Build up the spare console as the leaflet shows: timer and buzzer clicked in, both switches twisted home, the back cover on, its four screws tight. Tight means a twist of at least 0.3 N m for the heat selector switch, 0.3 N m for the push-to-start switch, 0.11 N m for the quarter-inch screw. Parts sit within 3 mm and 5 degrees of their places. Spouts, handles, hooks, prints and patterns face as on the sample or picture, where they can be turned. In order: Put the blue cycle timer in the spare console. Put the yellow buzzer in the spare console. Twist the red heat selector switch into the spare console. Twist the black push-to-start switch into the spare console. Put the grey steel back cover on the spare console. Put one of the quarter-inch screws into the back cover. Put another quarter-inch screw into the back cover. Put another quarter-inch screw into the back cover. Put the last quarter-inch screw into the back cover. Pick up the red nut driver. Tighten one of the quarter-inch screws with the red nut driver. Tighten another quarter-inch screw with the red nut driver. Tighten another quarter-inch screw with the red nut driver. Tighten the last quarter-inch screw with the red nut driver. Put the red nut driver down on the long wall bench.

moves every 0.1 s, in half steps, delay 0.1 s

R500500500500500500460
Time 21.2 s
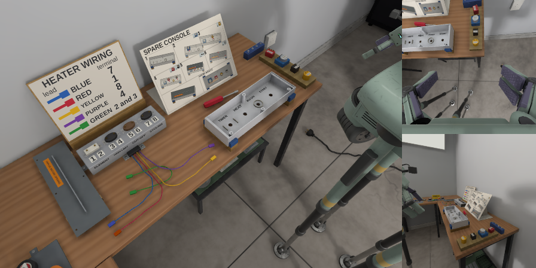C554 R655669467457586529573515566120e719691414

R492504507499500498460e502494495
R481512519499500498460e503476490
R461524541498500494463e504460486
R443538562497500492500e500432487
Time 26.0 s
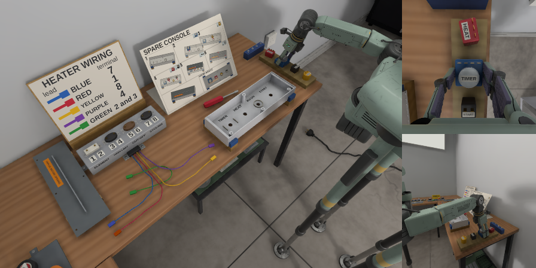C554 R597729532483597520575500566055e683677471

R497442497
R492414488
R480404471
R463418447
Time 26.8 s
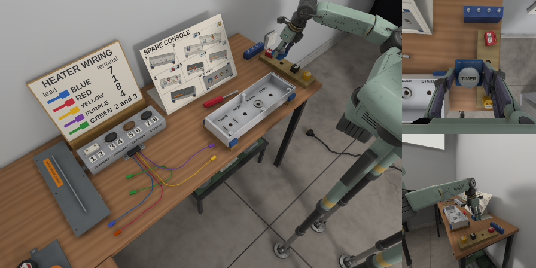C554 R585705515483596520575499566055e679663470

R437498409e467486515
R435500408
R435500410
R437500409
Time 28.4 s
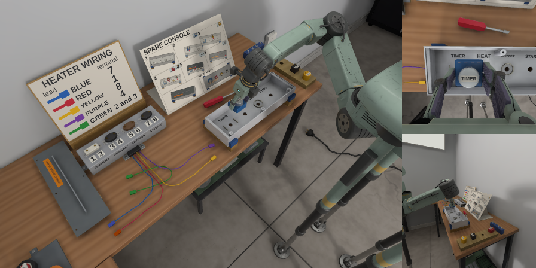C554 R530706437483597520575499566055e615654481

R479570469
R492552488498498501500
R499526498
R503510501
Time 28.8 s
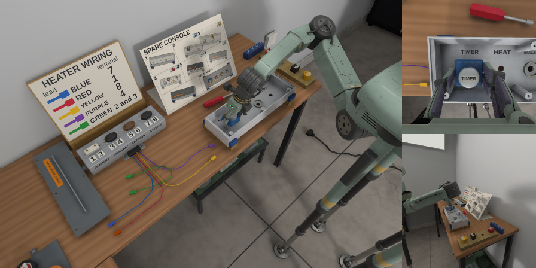C554 R526719431483597519575500566055e604656479

hold
hold
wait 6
R499506503
R499514503
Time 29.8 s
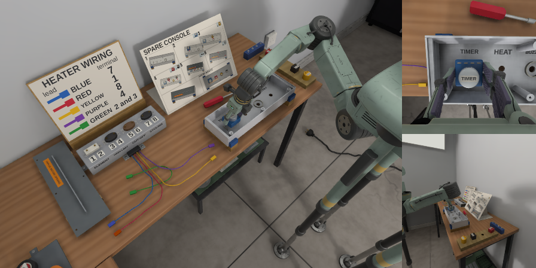C554 R526719431483597519575500567055e604657479

R499522503
R500528500
R500530500
R500534500
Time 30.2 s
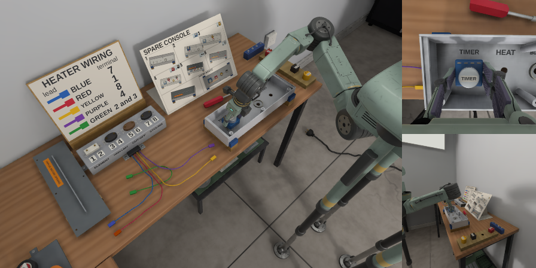C554 R526723432483597519575500567055e604658480

R500532500
R500532500
R498532501
hold
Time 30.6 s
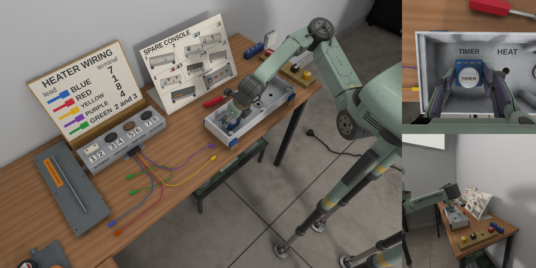C554 R526725432482596520575500566055e603659480

R500518500
R500514500
R500510500
R500508500
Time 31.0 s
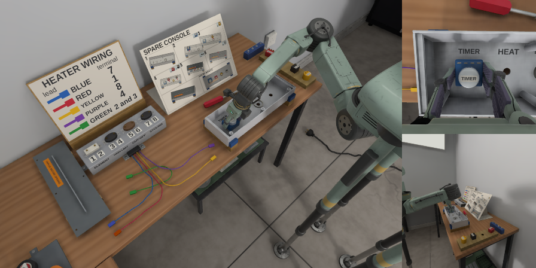C554 R526726432482596520575500567055e603659480

hold
hold
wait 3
R500502500
R500498500
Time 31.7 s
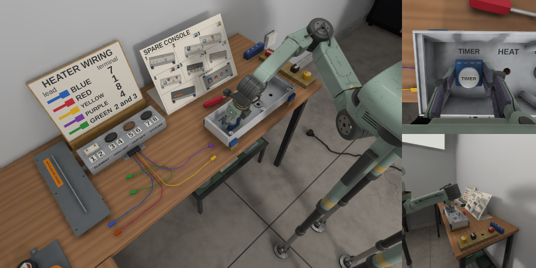C554 R526726432483596520575500566055e603659480

R500496500
hold
hold
hold
hold
R500498500500500500500
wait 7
R500500500500500500510
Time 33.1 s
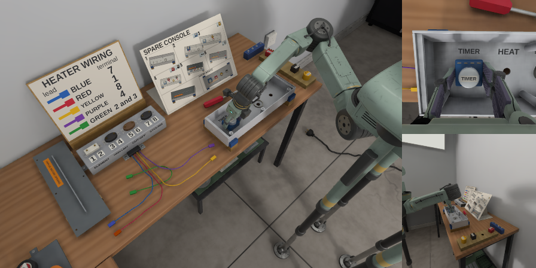C554 R526726432483597519575500567055e604659480

hold
hold
hold
R500496500
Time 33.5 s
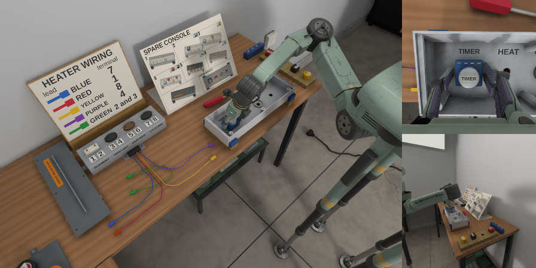C554 R526726432483597519575500567065e604659480

R500480500
R503458501
R511432509e518496504
R529420522e534508512
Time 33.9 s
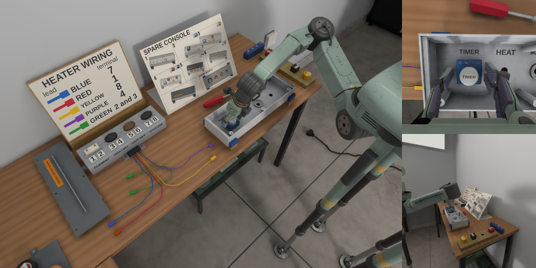C554 R526722432483597519575500567065e604657480

R554442541e566510520
R574474555503500501500e596510522
R583494563e610518519
R585500564e622510509
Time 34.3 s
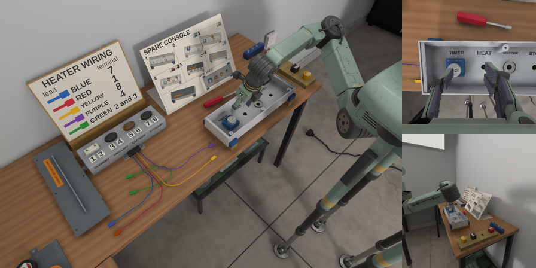C554 R536710439482596520575500567065e618659483

R586502566502502499500e627510501
R585502564503502501500
R585502564503500501500
R586502566
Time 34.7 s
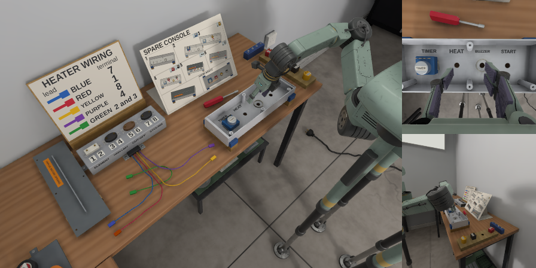C554 R554710453481596521575500566065e644663484

R586500566502500499500
R586502566
R583500563503500501500e598550458
R585502562
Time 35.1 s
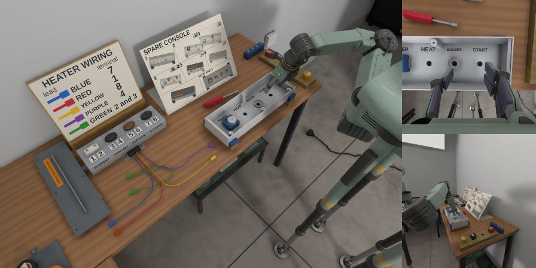C554 R573710467480595522575500566065e670672478

R588502565503502501500
R586500566
R583500565
R583502565502500499500
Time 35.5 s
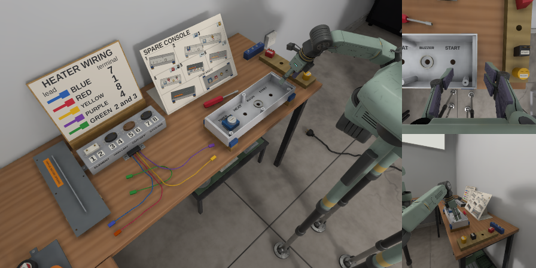C554 R591710481478595523575501566065e689683466

R585502564504500501500
R585500564
R583500563
R574502557e532510457
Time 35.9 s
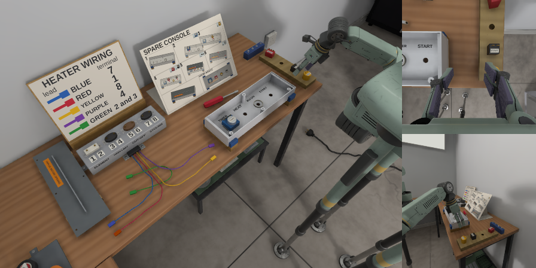C554 R609710494478594525575500566065e701691454

R554502541503502501500e523506467
R531500523
R514500510
hold
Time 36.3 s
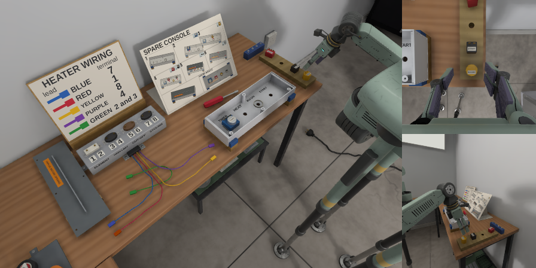C554 R621711503477594526575501566065e706693447

hold
hold
hold
hold
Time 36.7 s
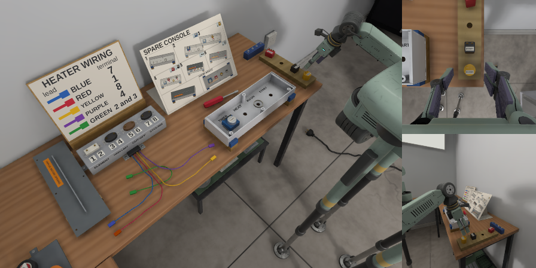C554 R622710504477594526575500566065e706693447

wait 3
R500514500500500500486
R501530502
R501554502
R501570502
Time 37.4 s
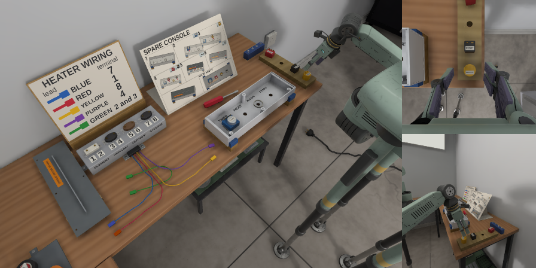C554 R622713504477594526575500566061e706695446

R501566502
R503548501
R502530499
R499514498
